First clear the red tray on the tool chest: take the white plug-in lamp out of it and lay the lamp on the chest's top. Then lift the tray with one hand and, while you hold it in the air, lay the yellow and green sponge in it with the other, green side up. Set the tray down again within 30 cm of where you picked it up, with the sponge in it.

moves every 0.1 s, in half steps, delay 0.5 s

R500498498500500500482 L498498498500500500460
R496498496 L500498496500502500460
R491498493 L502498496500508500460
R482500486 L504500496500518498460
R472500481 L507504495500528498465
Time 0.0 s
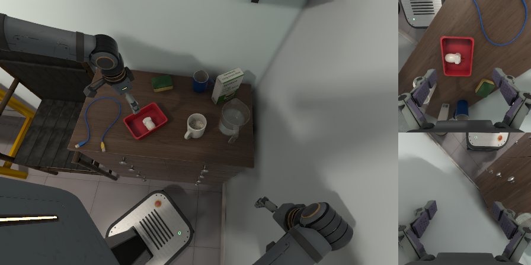C567 R570650245500600500435500576106e510611193 L450652343500600500435500576106e381558320

R465500476 L509506493498536496500
R461498475 L513508493498544496500
R466498478 L513508495498548496500
R476498485 L515508494498550496500
R487500490 L515506494498550496500
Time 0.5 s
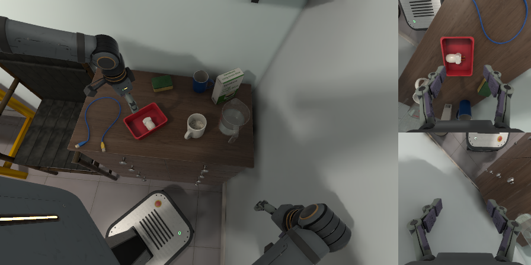C567 R568650244500600500435500576088e509611192 L450653343500600500440501580069e381560318

L515506496498550496500
R498500496 L513506495498550496500
L513506495497550494500
L511504495499550494500
L511504495499550494500
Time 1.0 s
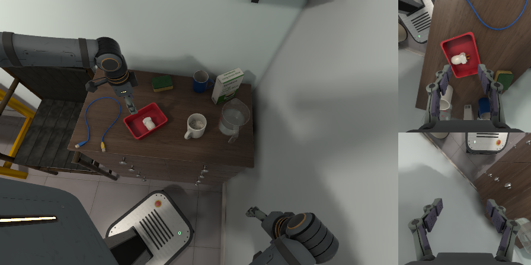C567 R561650240500600500435500576088e501612189 L453655343503600497468503595055e381569313

L511502495499548494500
L513502495499548494500
L511502495499548492500
L510502497501550492500
L508500497501550492500
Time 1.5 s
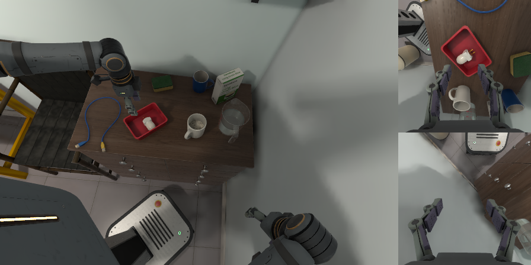C567 R561650240500600500435500576088e500612189 L456656342505600494504505600055e383576310

L508498497501550492500
L508498497499550492500
L508498497499550492500
L508498499499548492500
L508498499501544492500
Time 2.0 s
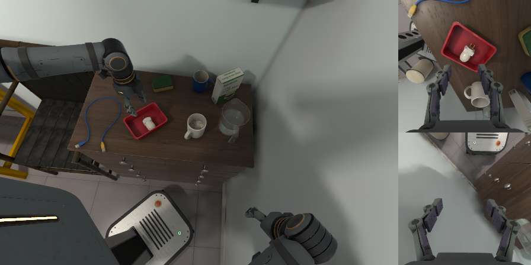C567 R561650240500600500435500576088e500612189 L458657342508599491536505593055e385580308

L506498497501536494500
L504498496501526494500
L502496496500516496500
L500496498500508498500
hold
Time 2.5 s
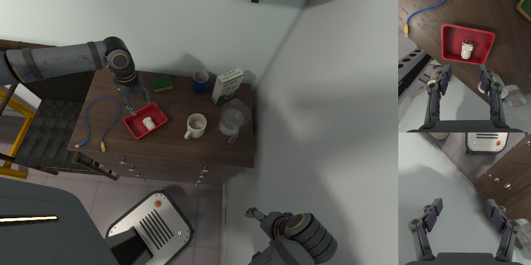C567 R561650240500600500435500576088e500612189 L460658342510599487569502572055e387582308

hold
hold
hold
hold
R498498496 L498496496
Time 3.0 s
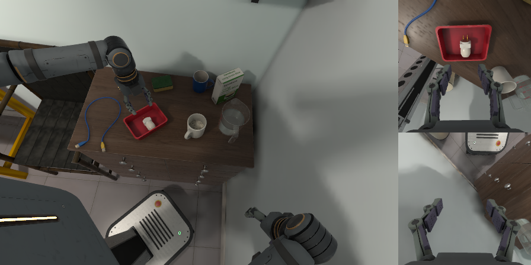C567 R561650240500600500435500576088e500612189 L461657342511598486580500560055e388583308

R499498494 L499496494
hold
hold
R500498496
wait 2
R500500498 L500500498
R498510498e500512500 L500508498e502514498
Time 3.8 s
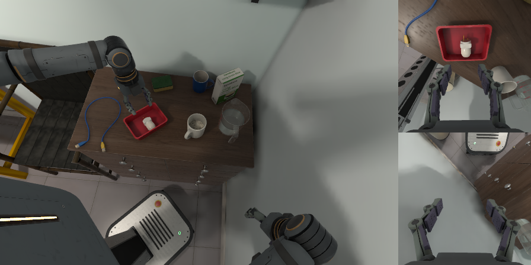C567 R561650239500600500435500576088e500612188 L461657342511598486580500560055e387582308

R498526498e500528500 L500526498e502530500
R498546498e500544500 L498544498e502550498
R500560498e500552498 L498558498e505562493
R500560498e500552498 L500560498e505564493
R500556496e500552498 L500556496e505560495
R500548496e502552500 L500546496e500550502
R500534496e504548502 L498530496e495536509
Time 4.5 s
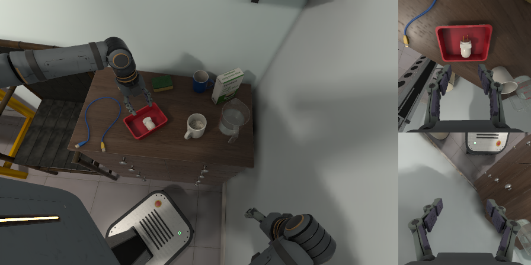C567 R561652239500600500435500576088e500613188 L461659342511598486580500560055e388584308

hold
hold
hold
R498498498
hold
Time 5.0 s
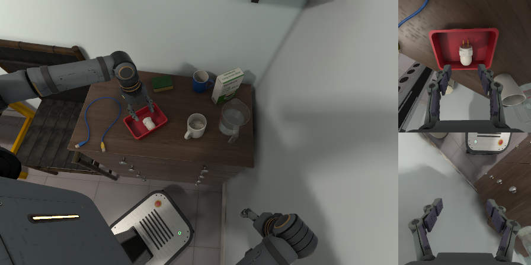C567 R561664239500600500435500576088e500624188 L461671342511598486580500560055e388596307

hold
L500512500
L502526502
L502550502
L502566502
L500576500
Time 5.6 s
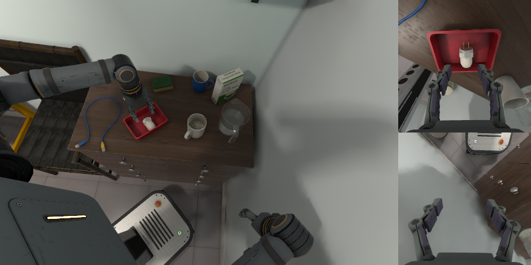C567 R561666239500600500435500576088e500628188 L461673342511598486580500560055e387598308

L500574498
L500556496
L498538496
hold
L498506498
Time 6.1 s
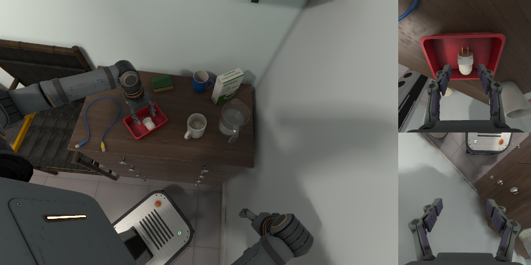C567 R561666239500600500435500576088e500628188 L461682343511598486580500560055e391605304

L500500498
L500498498500500500477
L500498498
hold
hold
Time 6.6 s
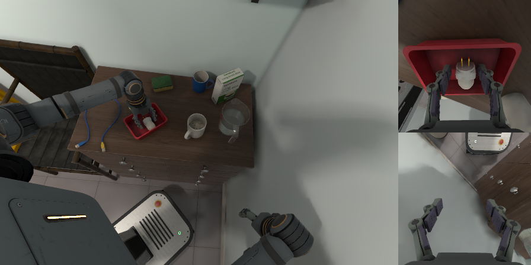C567 R561666239500600500435500576088e500628188 L461692343511598486580500560055e397612298

hold
L500498498502500500493
hold
hold
hold
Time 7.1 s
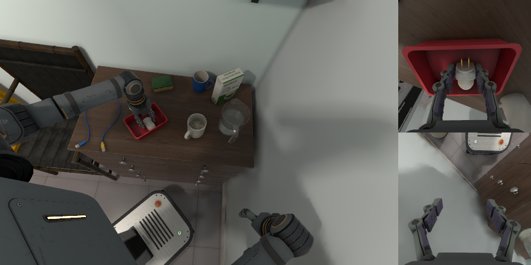C567 R561666239500600500435500576088e500628188 L461692343511598486580500560037e397612298

L498488498
L498476498
L498452498
L502434498500498500500
L511420507500494500500
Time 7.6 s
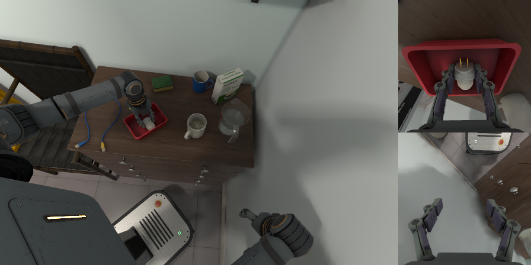C567 R561666239500600500435500576088e500628188 L461692343511599486580500560036e397612298

L524416517498488498500
L548424536498480498500
L568438552500470496500
L587462569500462496500
L598484578502456498500
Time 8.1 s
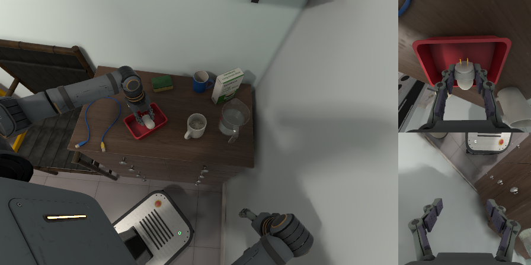C567 R561666239500600500435500576088e500628188 L461684343511599487579500561036e394609300

L601506582500454500500
L599524582500454502500
L588544573500460502500
L572560559502466504500
L548570538502476502500
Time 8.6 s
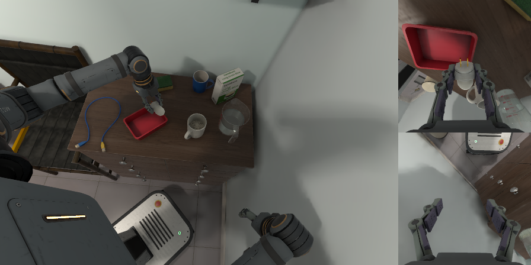C567 R561666239500600500435500576088e500628188 L473671353515598488567499575036e399608307

L528574521
L513568510504494500500
L504556502
L498538498
L498522498
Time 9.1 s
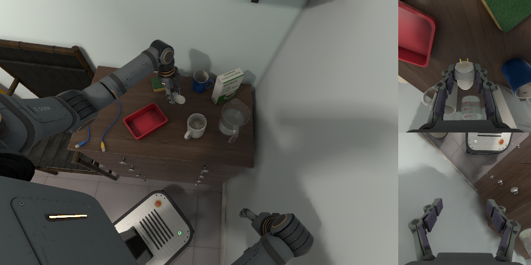C567 R561666239500600500435500576088e500628188 L491679369516598491542501591036e429615310

L498510498500500500500
L498502498
hold
hold
hold
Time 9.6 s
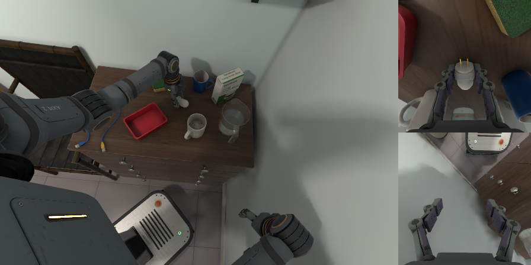C567 R561666239500600500435500576088e500628188 L494691371516598493538500592036e439615311

L498498498500500500513
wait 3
L498496496
L498488496
L498476496500500500539
L498458498
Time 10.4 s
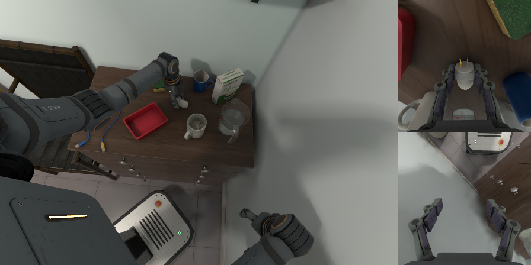C567 R561666239500600500435500576088e500628188 L494692371516598493538501592040e439614311

L496442502500498498500
L487440509501492492500
L474448515500486486500
L461466520498478480500
L451482526499472474500
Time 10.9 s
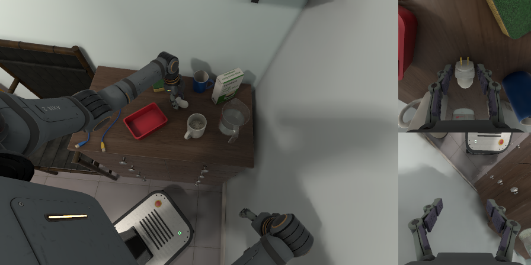C567 R561666239500600500435500576088e500628188 L494691371516598493538500592054e439615311

L444492532498468470500
L441496535498466468500
L441498537498466468500
L441498535500466468500
L439498535500466468500
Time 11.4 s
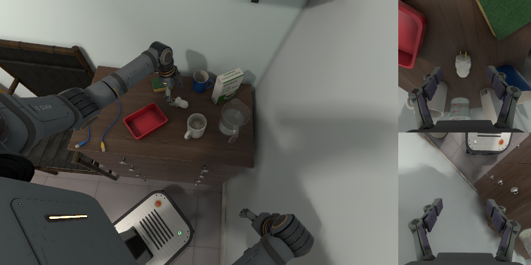C567 R561666239500600500435500576088e500628188 L491681373523597494532498595088e429614312

L439498535500464468500
L439498537500464468500
L439498537500464470500
L441498535499468472500
L448496532499470474500
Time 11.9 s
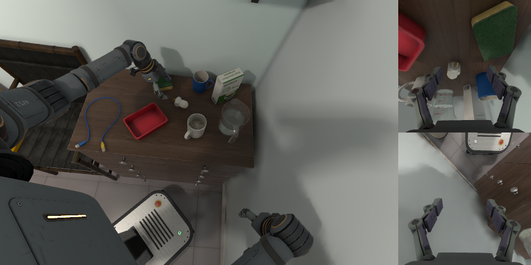C567 R561666239500600500435500576088e500628188 L479680381544590501508495600088e411609314

L459496523501476478500
L472496517502482484500
L483498506
hold
hold
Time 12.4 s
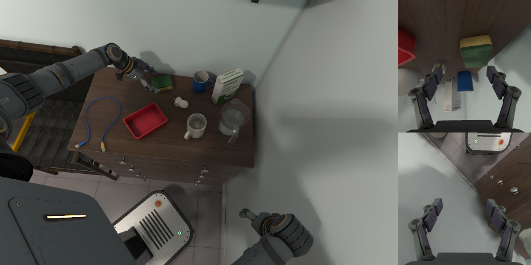C567 R561666239500600500435500576088e500628188 L466681389561578514482497598088e400604313

hold
L504506498
L508516501
L516534502
L522544505
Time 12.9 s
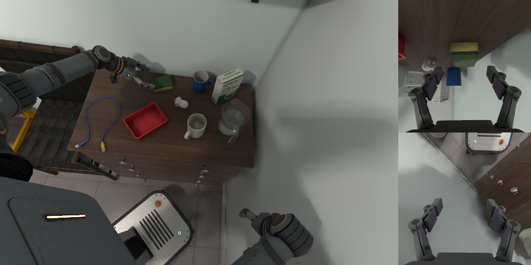C567 R561666239500600500435500576088e500628188 L461680393567571521470500595088e397602313

L524550503
L522546503
L516536500
L512522499500500500500
L506510499
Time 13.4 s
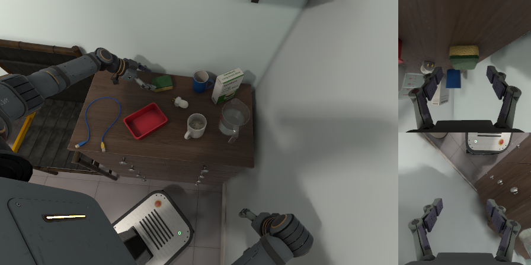C567 R561666239500600500435500576088e500628188 L461683393567571522470500595088e400604313

hold
hold
L498498498500500502466
hold
L500496498500500500500
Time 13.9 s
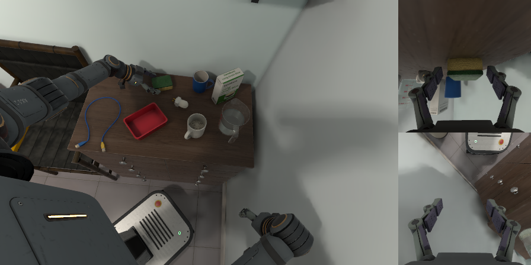C567 R561666239500600500435500576088e500628188 L466693394568570521470500595088e412609314

hold
hold
hold
hold
hold
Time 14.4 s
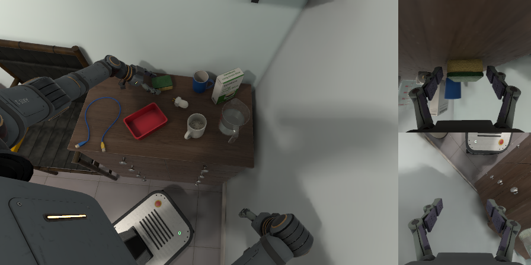C567 R561666239500600500435500576088e500628188 L466693394567571521470500595087e413609315

hold
L500498496
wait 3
R494502501502504502500 L498488498
R487506507504510504500 L500474496
R474510513507518509500 L507454491502504500500
R465514522511526513500 L517436478504508502500
